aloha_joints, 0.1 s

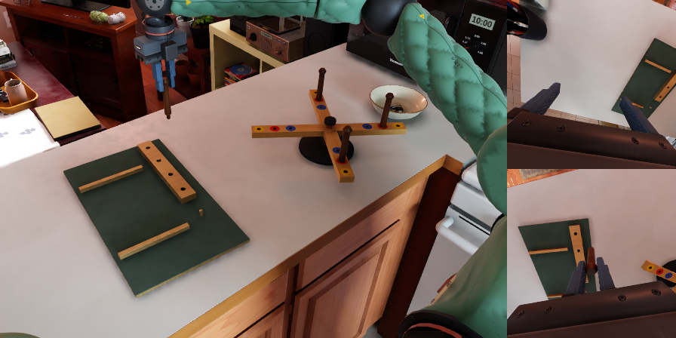R joints 114 17 -103 72 -67 91 55, 898 16 1125, 0 0 -100, -3 -100 0, 20. L joints 132 52 -117 76 112 -103 20, 826 523 1244, 0 0 -100, 0 -100 0, 110. Torso joints 556. Camera 44 547 1655, 56 -55 -62, -69 -73 2
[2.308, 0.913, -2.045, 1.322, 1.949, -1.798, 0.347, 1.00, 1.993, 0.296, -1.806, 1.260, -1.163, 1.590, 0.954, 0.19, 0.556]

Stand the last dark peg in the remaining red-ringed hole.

[2.308, 0.913, -2.045, 1.320, 1.949, -1.799, 0.345, 1.00, 2.031, 0.389, -1.809, 1.381, -1.151, 1.595, 0.979, 0.10, 0.556]
